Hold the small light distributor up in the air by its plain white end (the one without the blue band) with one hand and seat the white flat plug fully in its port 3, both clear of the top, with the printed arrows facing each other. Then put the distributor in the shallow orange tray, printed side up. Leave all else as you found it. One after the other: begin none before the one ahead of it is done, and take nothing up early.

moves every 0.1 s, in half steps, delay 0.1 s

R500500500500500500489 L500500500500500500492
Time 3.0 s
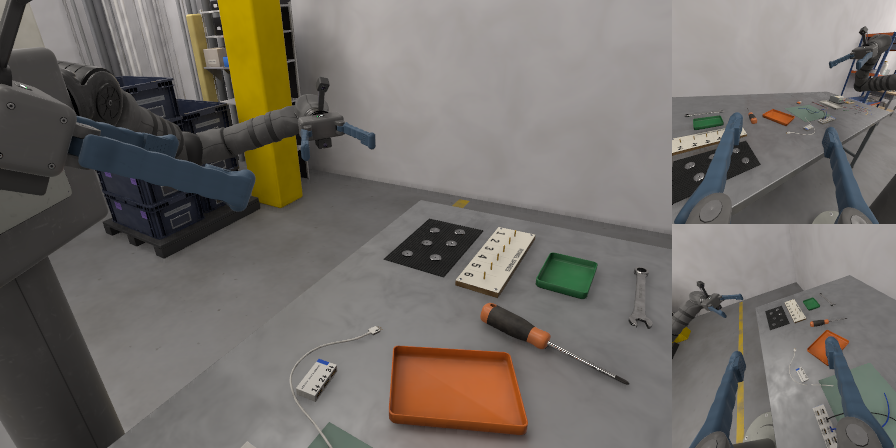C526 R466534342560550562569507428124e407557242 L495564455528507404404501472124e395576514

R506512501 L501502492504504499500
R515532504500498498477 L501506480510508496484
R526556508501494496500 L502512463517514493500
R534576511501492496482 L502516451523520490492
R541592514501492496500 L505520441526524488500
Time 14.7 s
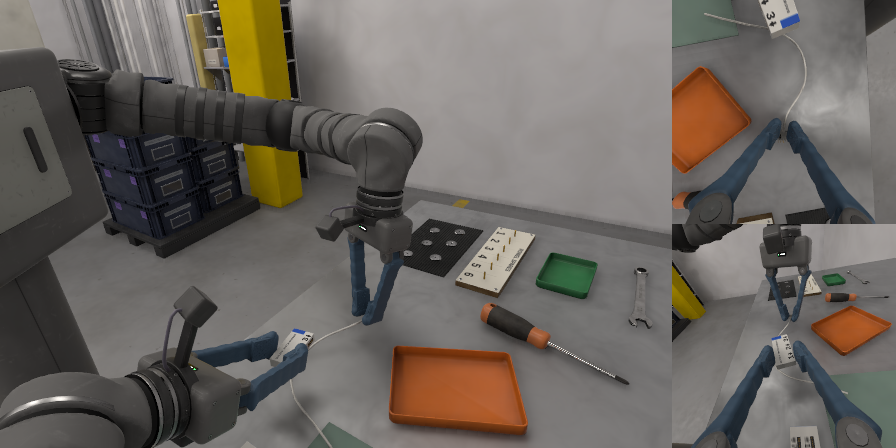C526 R476595346549542576584500446030e382576242 L502606376486599490440500580010e471550455

L496488476500456500500
L494492477500454500500
L496494476500454500500
L494494477500454500500
L496494476502454500500
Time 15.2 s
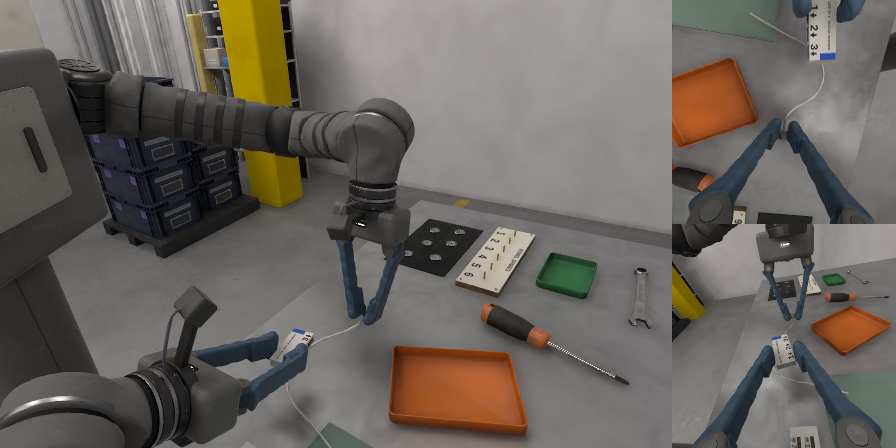C526 R476595346549542576584500446030e382576242 L501604370490599486416499555010e471554453

L494494477502454498500e501504492
L496492476500454498500e500502490
L496492476500454500500e503496493
L496492476500454500500e503494491
L496494476500454500500e504494487
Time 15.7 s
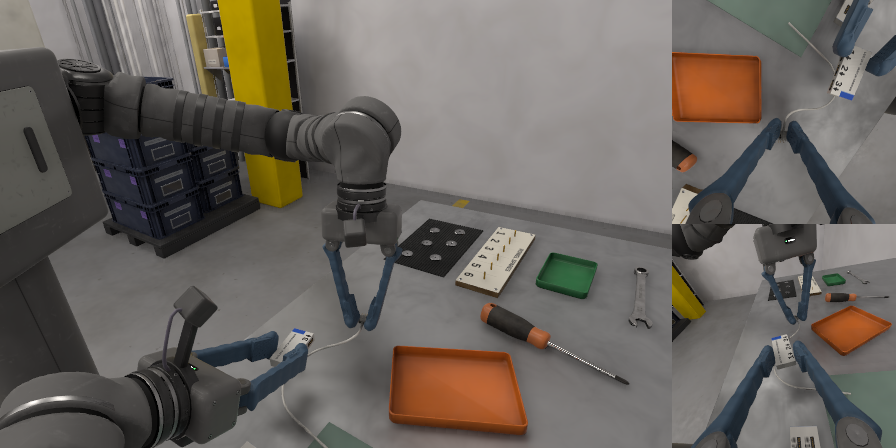C526 R477595346549542576584500446030e382576242 L500602365496599484402499522010e471555451

L494494477500454500500e504492489
L495494479500454500500e504492487
L494494477500454500500e504492485
L496492476500454500500e506488485
L496494476500454500500e507484483
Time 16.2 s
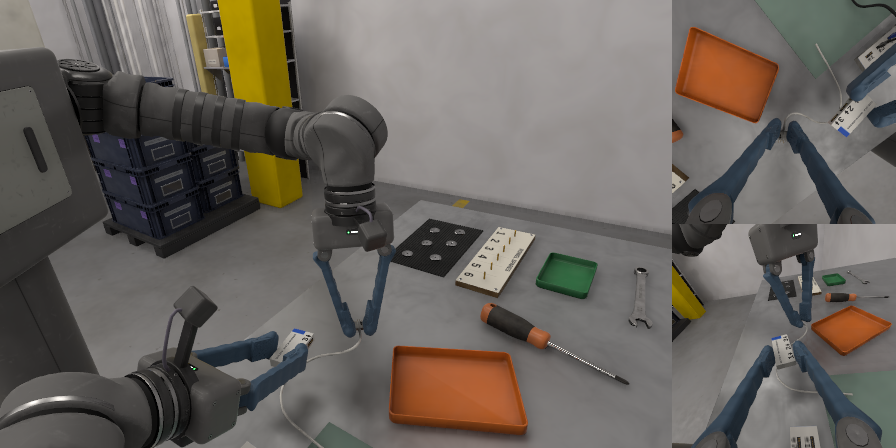C526 R476595346549542576584500446030e382576242 L499601360502599484401500487010e472553448

L496492478500454500500e507478483
L495494479500454500500e507486481
L495494479500456500500e507484479
L494494477502456500500e506482477
L494492477502454500500e506484473
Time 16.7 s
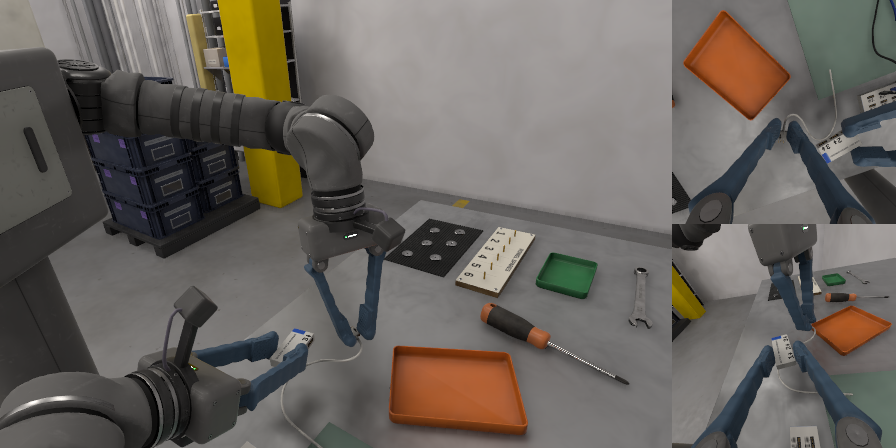C526 R476595347549542576584500446030e382576242 L498599355507599486412500453010e473549444

L496492478502454500500e506480475
L496492478500454500500e506480475
L496494478500454500500e506472475
L495494479500454500500e506476473
L495494479500454500500e503478469
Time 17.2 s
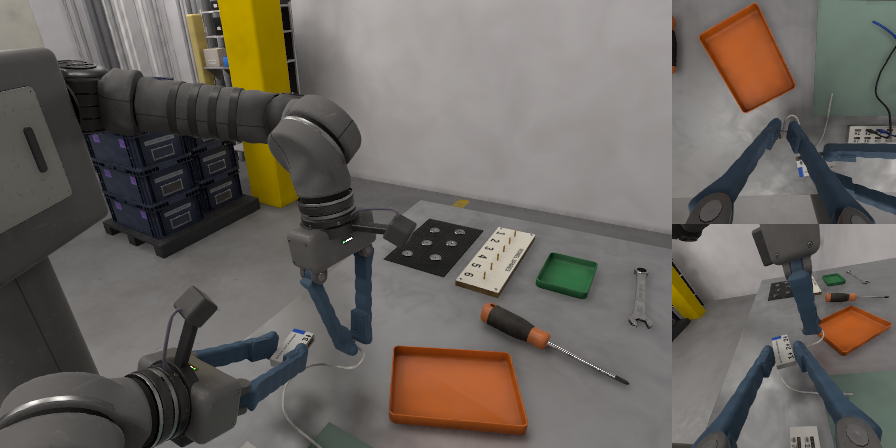C526 R476595347549542576584500446030e382576242 L497598350511599490434500425010e475544438

L493494479500456500500e503476471
L488494486500462500500
L479494493500468500500
L474496502500480500500
L471498509
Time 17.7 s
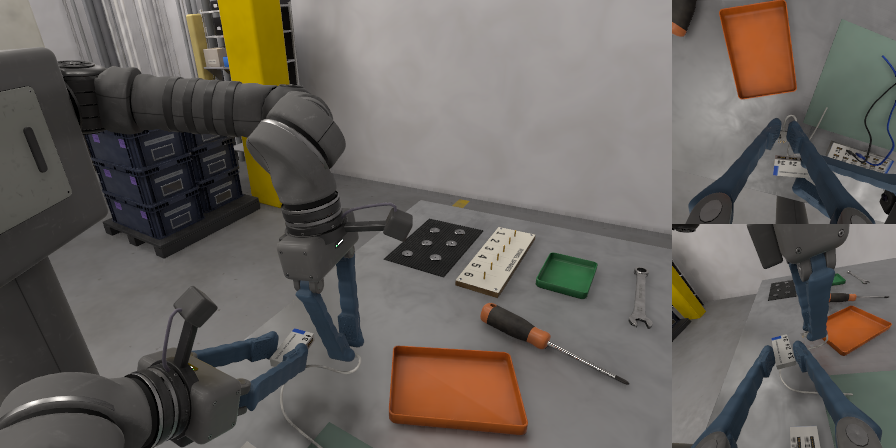C526 R476595347549542576584500446030e382576242 L494596348514599494457500410010e475541434

L477500510
L483502509
hold
hold
hold
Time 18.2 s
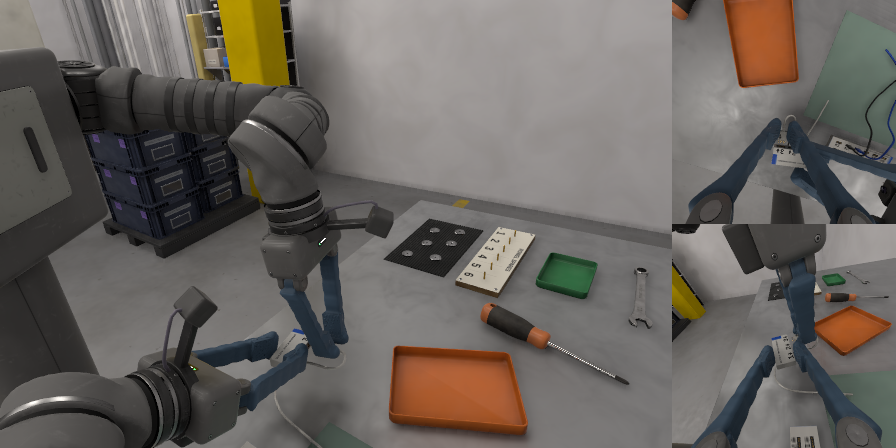C526 R476595346549542576584500446030e382576242 L490597349514599494458500409010e475542436

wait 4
L498500500500498502500
L496502501501498506500
L494502503
L494502503
L492500503
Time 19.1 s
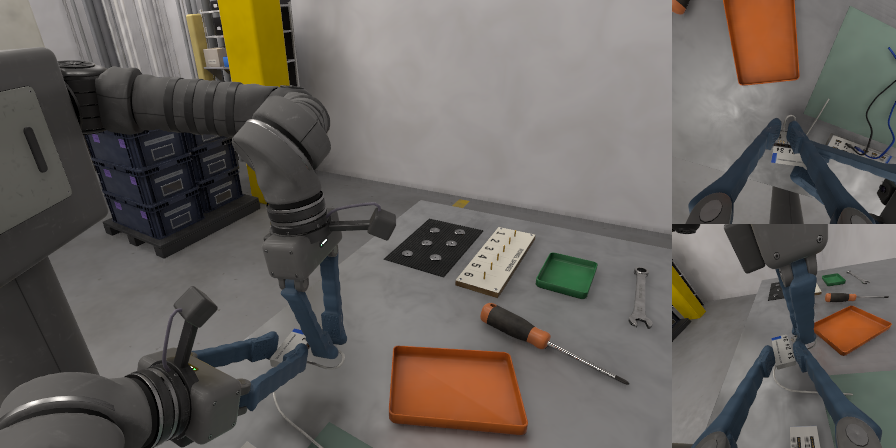C526 R476595346549542576584500446030e382576242 L489597349511599494458500409010e475542436

L492500503502498500500
L490500504
L488500504502496502500
L487500506501496504500
L487500506501494504500
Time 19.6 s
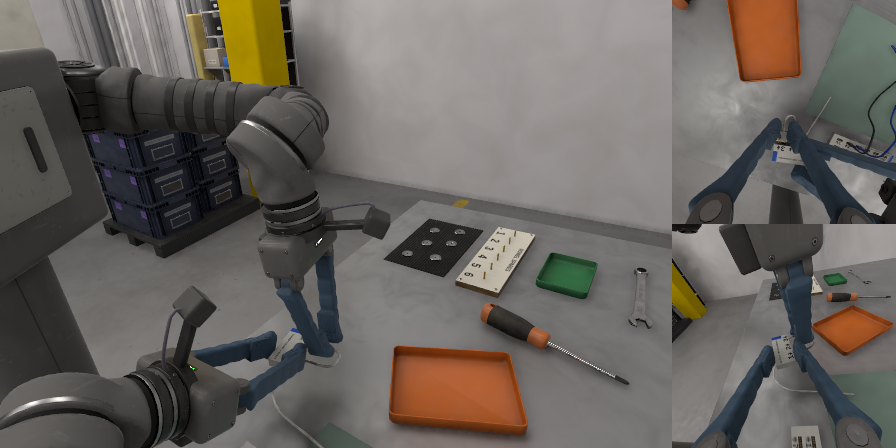C526 R476595347548542577585501447030e382576242 L488597350511599495460500408010e475542436

L488500504501496504500
hold
hold
R508500497498504498500
hold
hold
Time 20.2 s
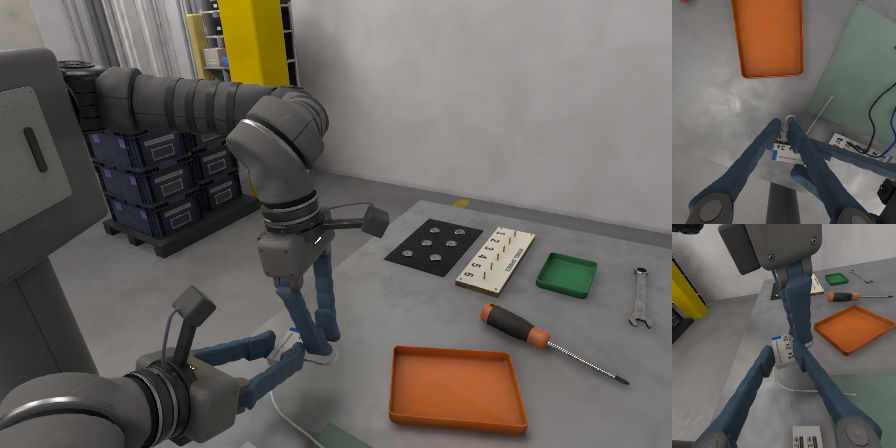C526 R476595347548542577585500447030e382576242 L488597351511599496462500408010e475542436

hold
L492500499500504502500
L492500499498506500500
L490500500498506500500
L490500500498506500500
hold
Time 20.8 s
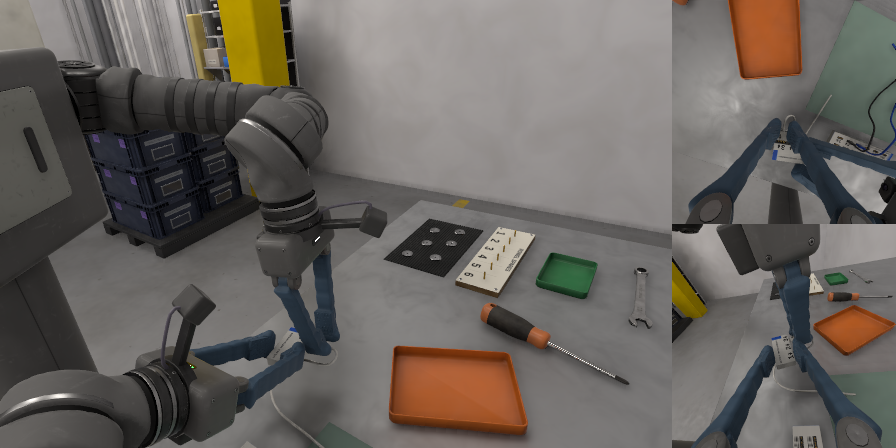C526 R475595347548542577585501447030e382576242 L487597351511599494459499409010e475542437

hold
hold
L492502501
hold
hold
L492500501
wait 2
R509500494 L498500498502500500500
L501500496
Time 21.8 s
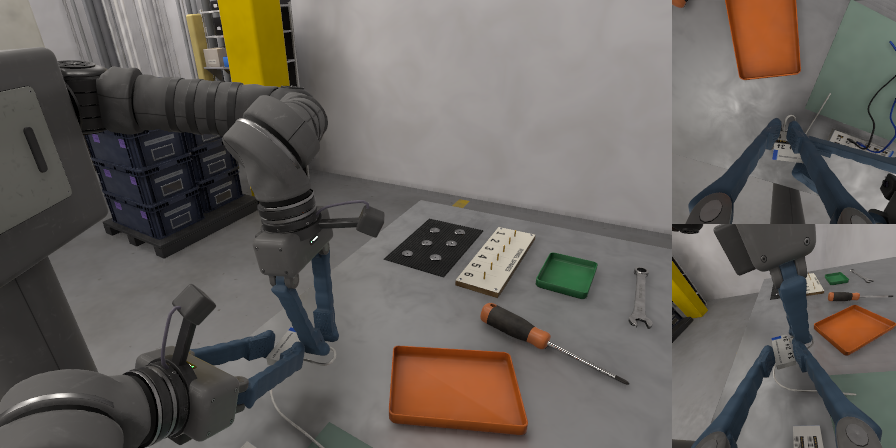C526 R475595347548542577585501447030e382576242 L487597351512599494458499409010e475542437

L505500495502498500500
L506500497502498500510
L504498497500498498508
L502498498500500498500
hold
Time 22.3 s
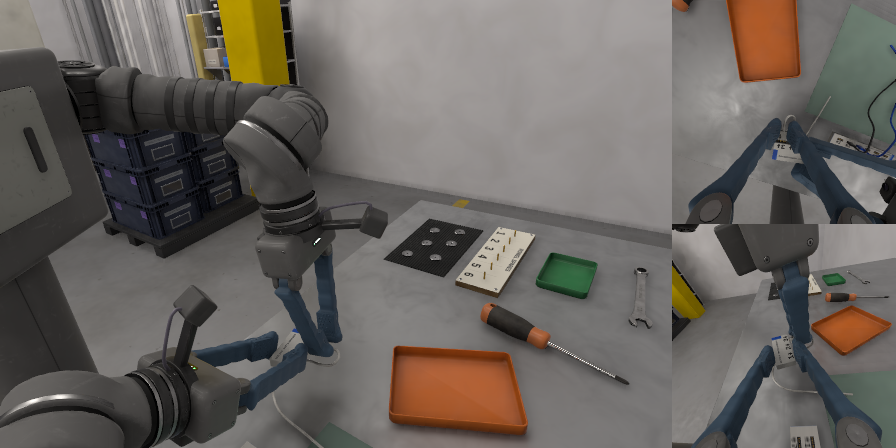C526 R476595346549542576584500446030e382576242 L488597350513599495459500409012e475541436

hold
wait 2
L504500497500500498500
L505502495497500496500
L507502495
L507502495497502496500e500494502
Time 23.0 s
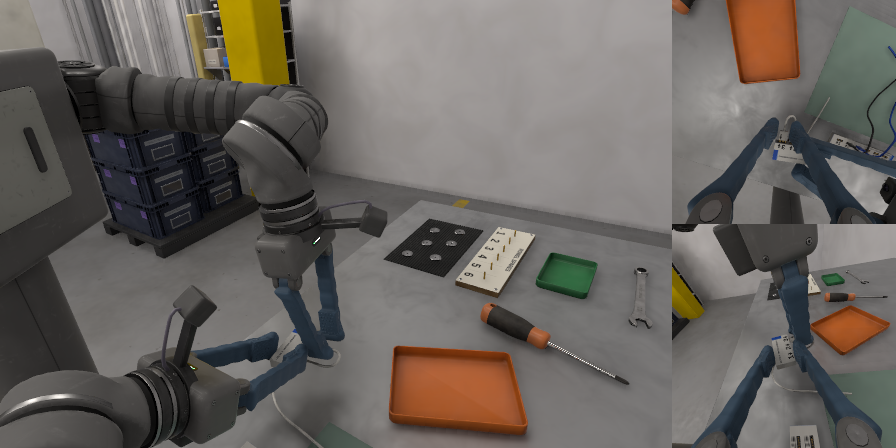C526 R476595346549542576584500446030e382576242 L489597349514599494458500409018e475542436

Le502488502
L506500497
L502500500500500498500
hold
hold
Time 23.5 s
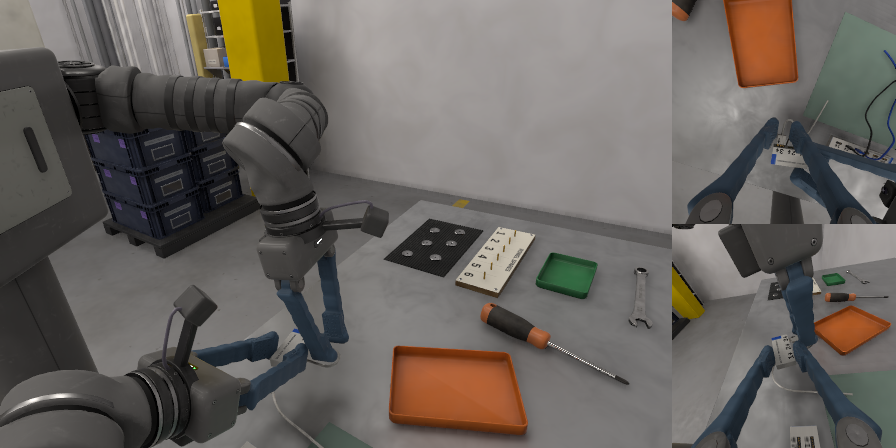C526 R477595346549542576584500446030e382576242 L490597349516598493458500409018e475540436

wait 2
L500502500
L500504500498500502500
L500506500
hold
L500502502
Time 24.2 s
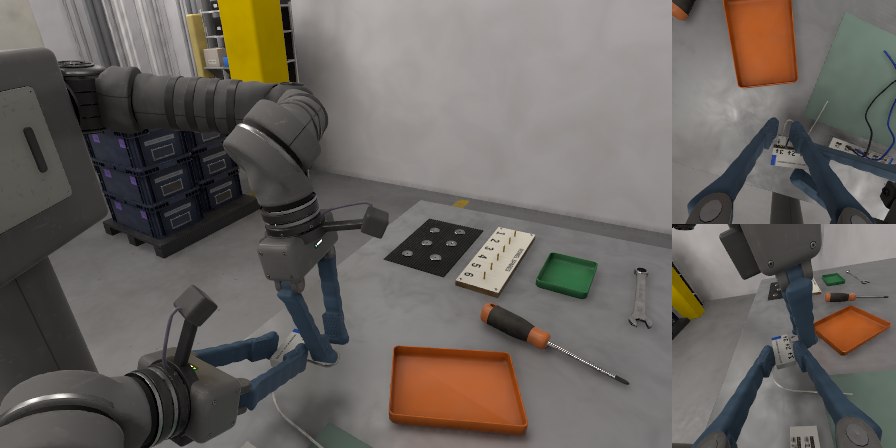C526 R477595347549542576584500446030e382576242 L490598349515599492458499409018e475541437

hold
L500500502500500500482
L500500500
hold
hold
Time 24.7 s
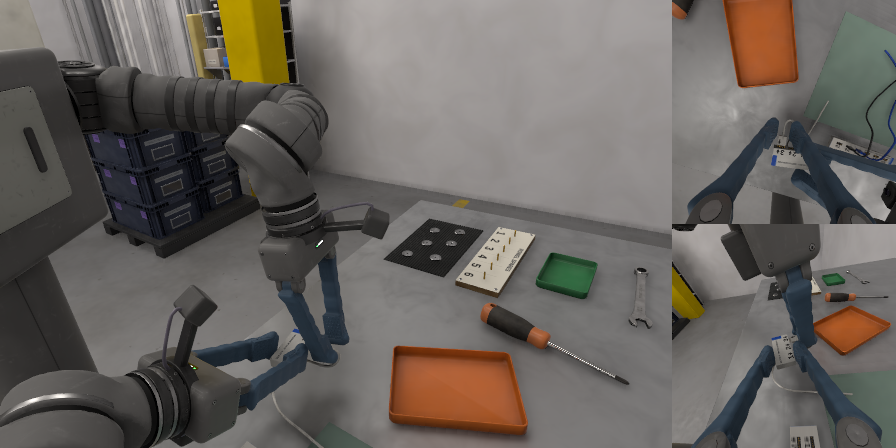C526 R477595346549542576584500446030e382576242 L490598349515599492458499409012e475541437

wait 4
L500500500500498500500
hold
L498500500500496500500
L494500503500496502500
L491502506500494502500
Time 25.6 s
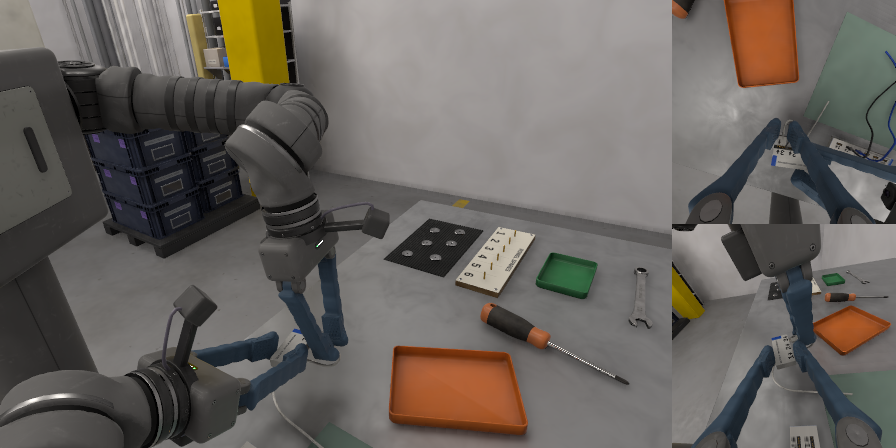C526 R476595346549542576584500446030e382576242 L490598349516598492459499409011e475541437

L487502508503492504500
L484502511503488508500
L480504513504486510500
L476504514504484510500
L478504512504486510500
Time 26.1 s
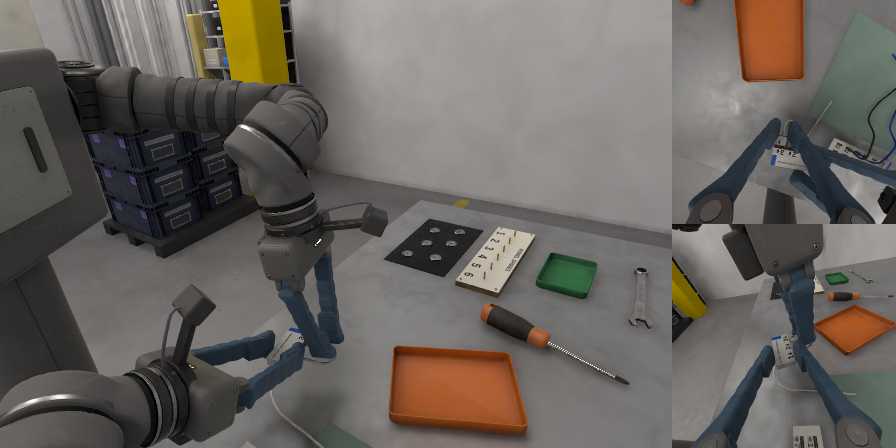C526 R475595347547542577585501447030e382576242 L488598351513599495466499406011e475541438

L481502507
L485502505503496506500
hold
hold
hold
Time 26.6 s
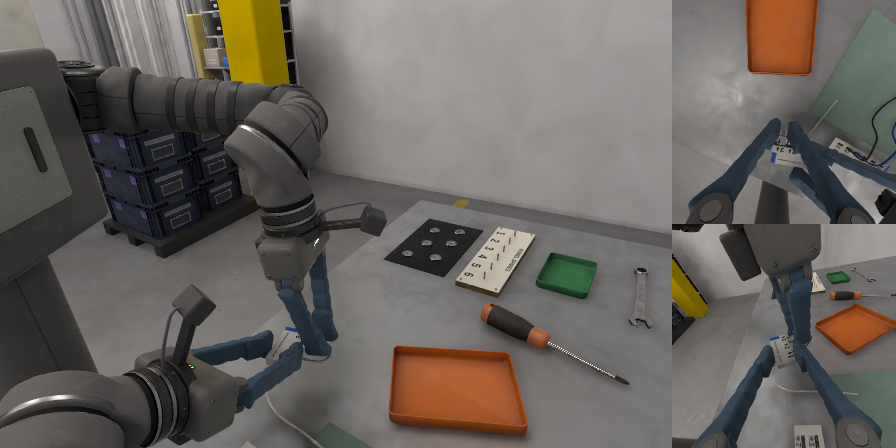C526 R475595347547542578585501448030e382576242 L487598352511599497472500404011e475541437

L496500499500502502500
L503498495500504500500
L509498492500504498500
L509498494499504496500
L509498494
L508500497
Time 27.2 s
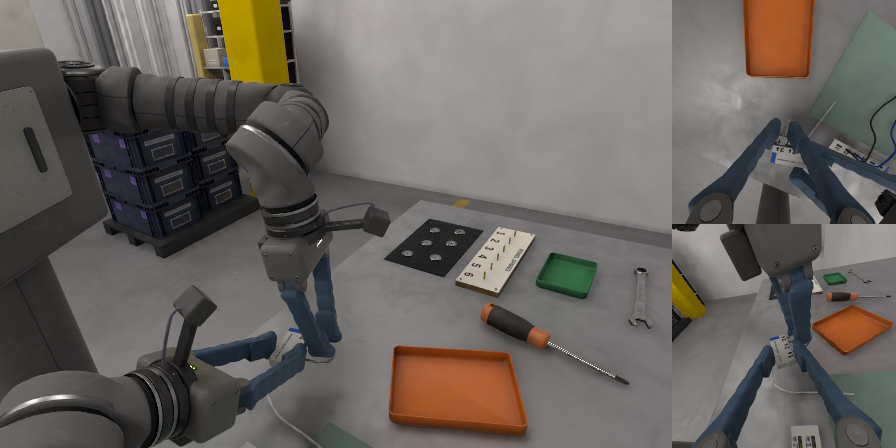C526 R476595347549542576584500446030e382576242 L488598351513599496470500405011e475541437

L506500497
hold
hold
L500500500500498500500
L500500500500496500510
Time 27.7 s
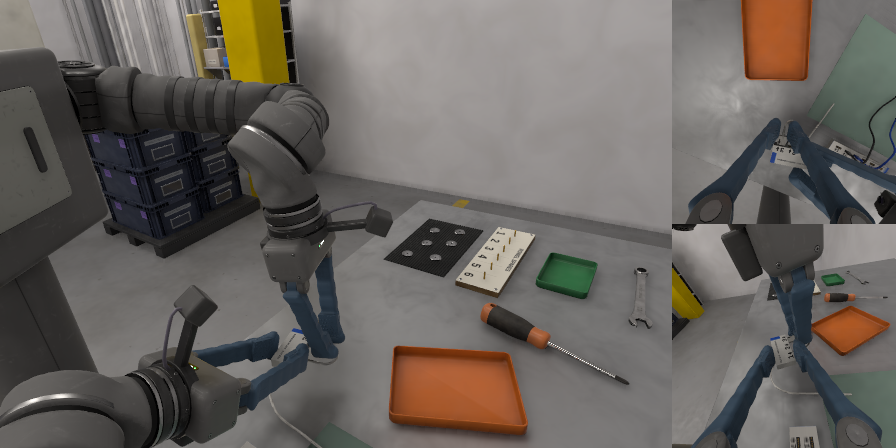C526 R477595346550542576584500445030e382576242 L489598351513599496469500405011e475541436

L498502500500498500507
L500502500500498500500
hold
L500500500
hold
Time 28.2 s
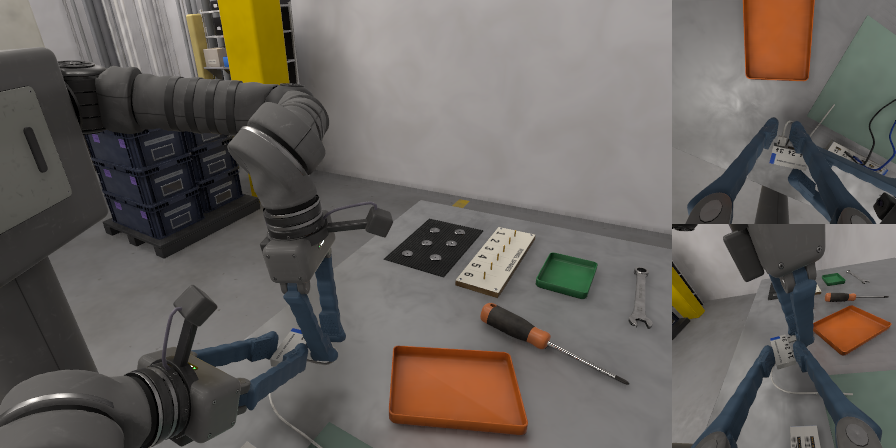C526 R476595347549542576584500446030e382576242 L489598351513599496471500404018e475541436

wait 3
L502492502
L504482501
L511464504
L519452507500502498500
L529444518494504489500
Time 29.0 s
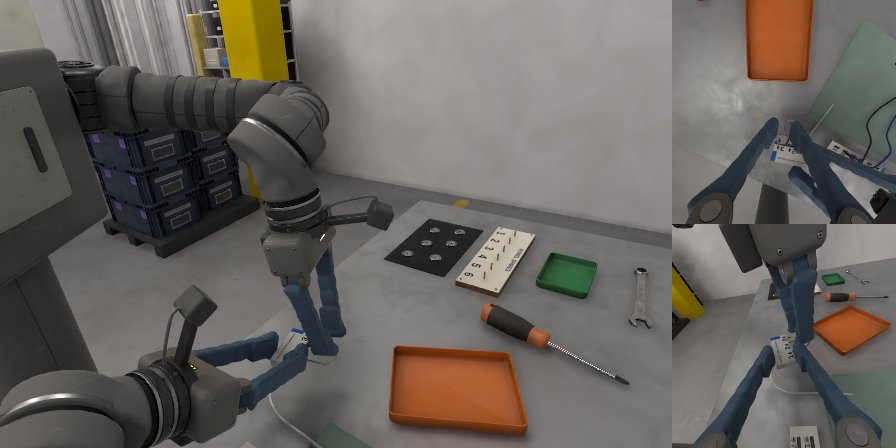C526 R477595346549542576584500446030e382576242 L490594351513599496471500404018e476537437

R502500502 L537444528491508479518
R515500506500498500500 L541446540487512470500
R532502511500496500500 L542448546486514466537
R556502519500492500500 L542448548484516462500
R575504524500490498500 L542448548484514462500
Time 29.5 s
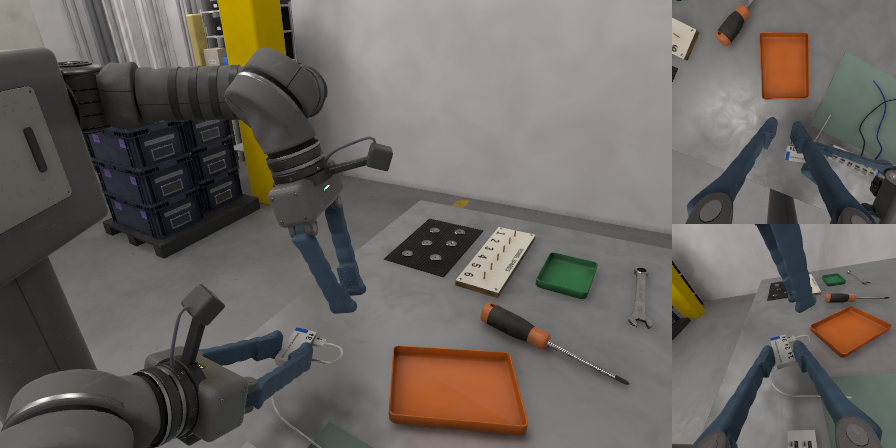C526 R480595348548542577585500447030e387578244 L498582358531594486463499407045e475533452

R592506530500486498500 L540452544486514466500
R604508532500484498500 L534458537489512471500
R612510528500484498500 L527468530490508477500
R617512522500484498500 L520476521493506483500
R617516511500484498500 L510486513
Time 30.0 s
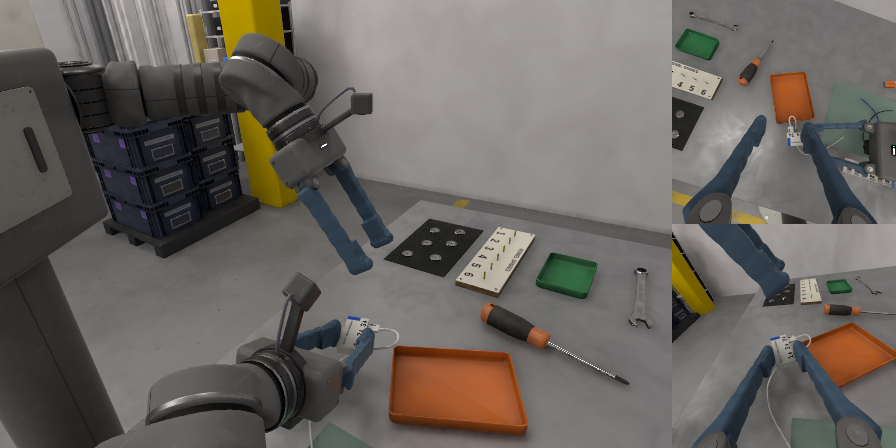C526 R501597354539541582591499458030e409580257 L506573367549583474455499411055e471533467

R616518501499484496500 L505494505497502496500
R605516497497486496500
R592516493497488496500
R572514494498490498500
R558512493500492498500
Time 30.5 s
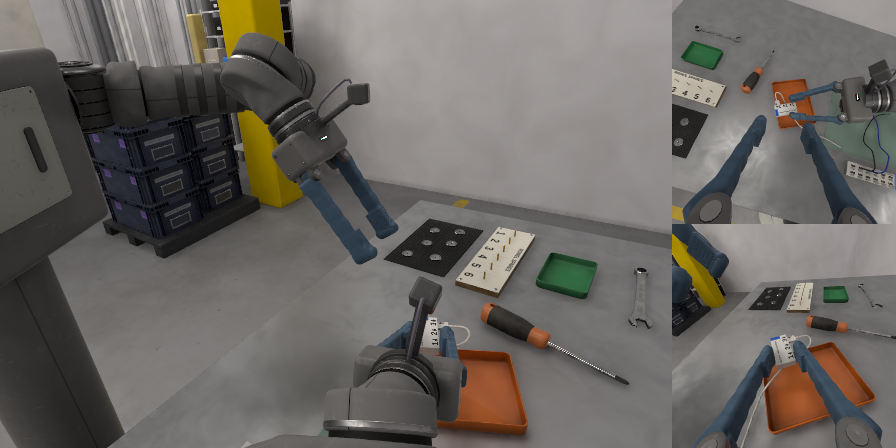C526 R525600354529541587595497469030e428575273 L507571368552581472454499411055e470533468

R540506496
R526504496
R512502498498500500500
hold
hold
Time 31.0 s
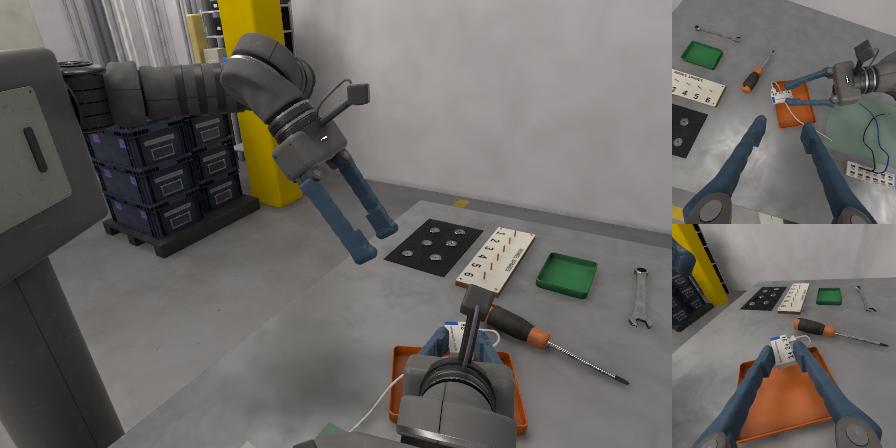C526 R532601354527541587596497472030e433572278 L507572368552581472454499411055e470533468

hold
R498508488500498500500
R494516477
R490526465498498500500
R488532461498498500500
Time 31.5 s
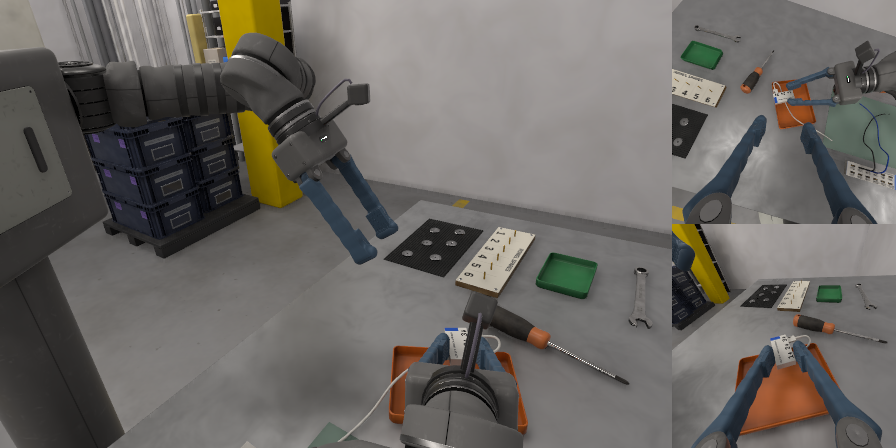C526 R531604350526541587596497473030e433572277 L507572368551581472454499411055e470533468

R489534469
R493534481
R497530492
R500522498
R500516500
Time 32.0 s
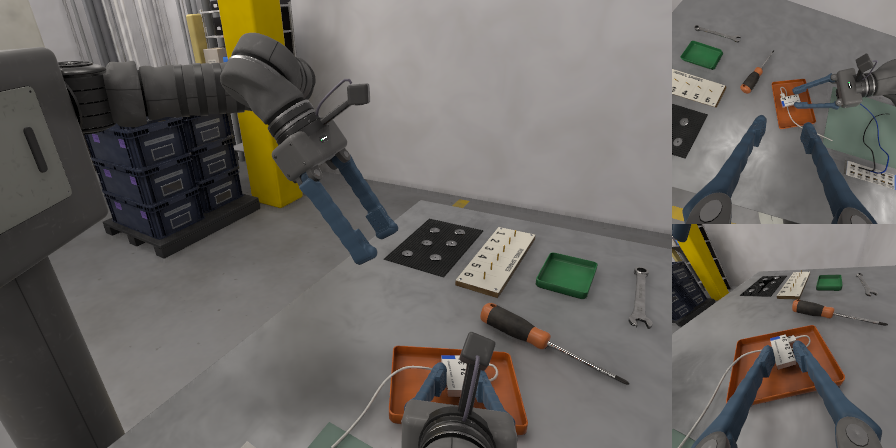C526 R529610346525542587597497474030e431574276 L507572368551581472454499411055e470533468

R500510500
hold
hold
hold
R500502502498498500512
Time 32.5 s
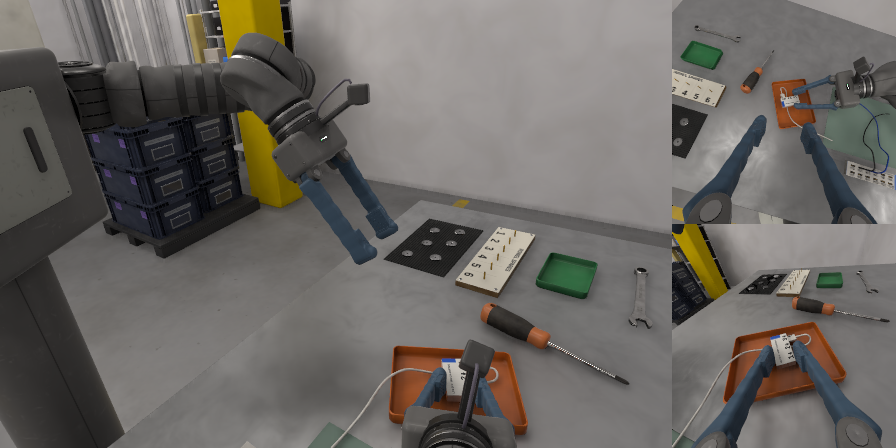C526 R529612346525542587597497474030e431574277 L507572368551581472454499411055e470533468

hold
hold
R500502500500500500500
hold
hold
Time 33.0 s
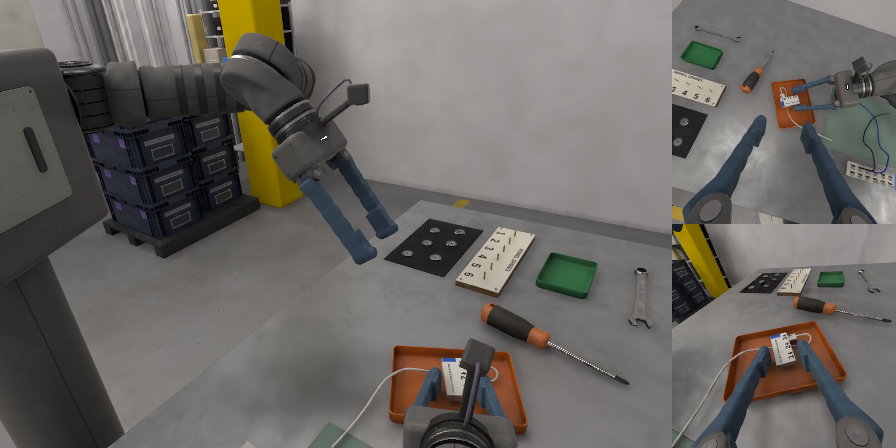C526 R529612346524542587597497475042e432574277 L507572368551581472454499411055e470533468

R502498500
R502492500
R500484500
R500470500
R499458496500500500513
R495446485
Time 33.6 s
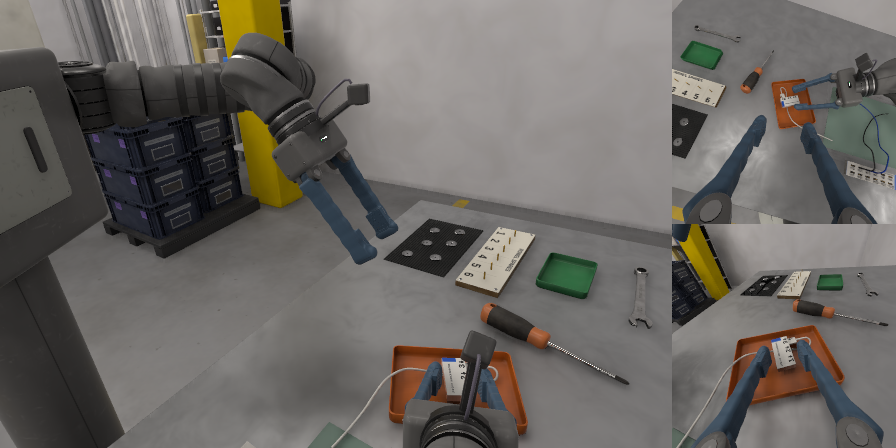C526 R530607346524542587597497475042e432572276 L507572368551581472454499411055e470533468

R491438469500500502526
R486434450
R482434436
R481444432
R482452440
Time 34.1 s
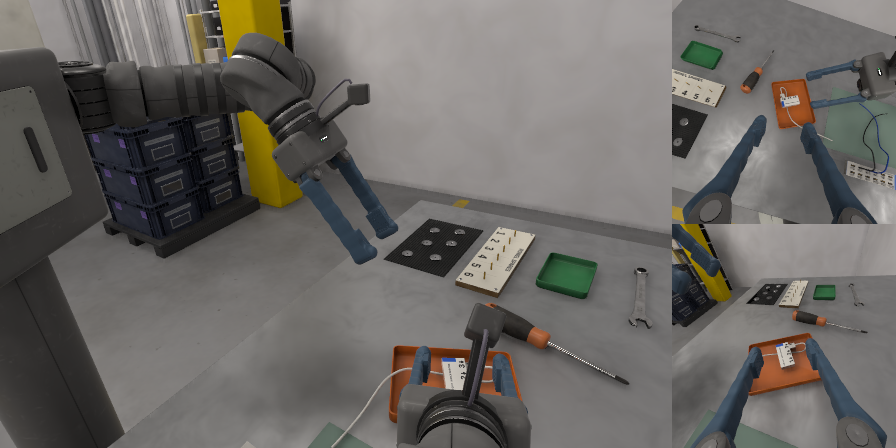C526 R527594336525543587597497474068e428567266 L507572368551581472454499411055e470533469

R486462454
R490472465
R495484479
hold
hold
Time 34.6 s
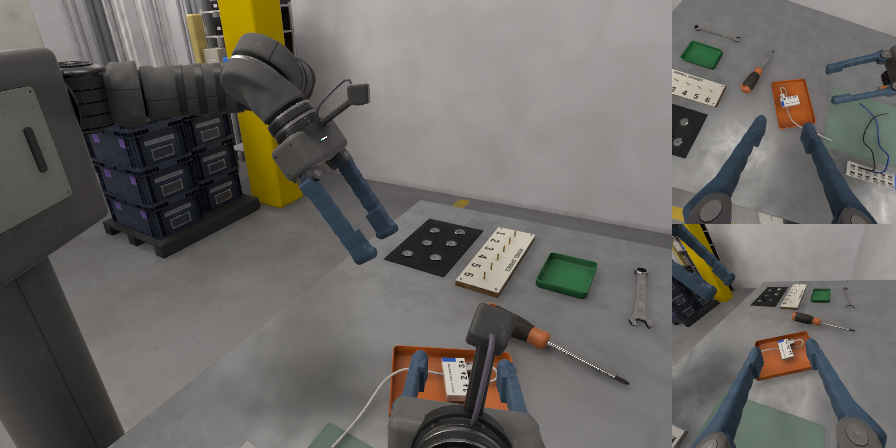C526 R525588328524542587597497475068e426564261 L507572368551581472454499411055e470533468

hold
hold
hold
hold
hold
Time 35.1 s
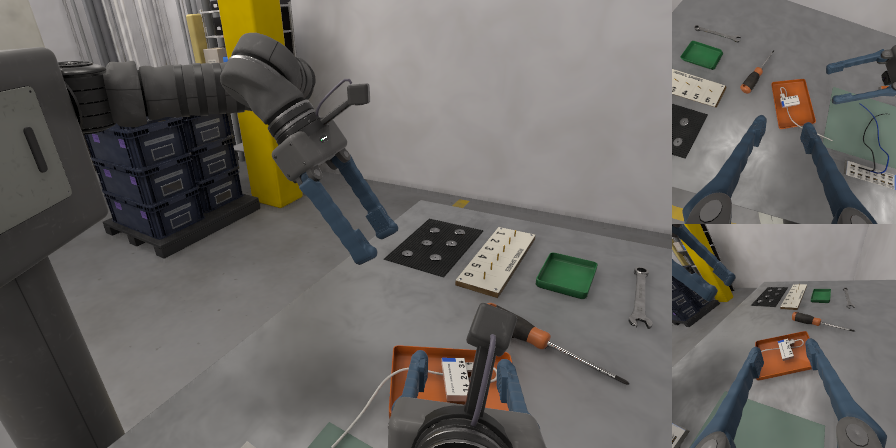C526 R525588328524542587597497475068e426564261 L507572368551581472454499411055e470533468

hold
hold
hold
hold
hold
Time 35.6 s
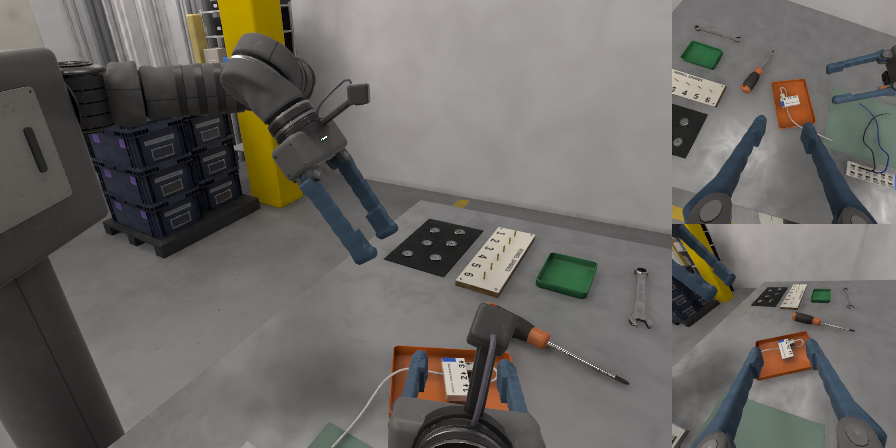C526 R525588328524542587597497475068e426564261 L507572368551581472454499411055e470533468

done
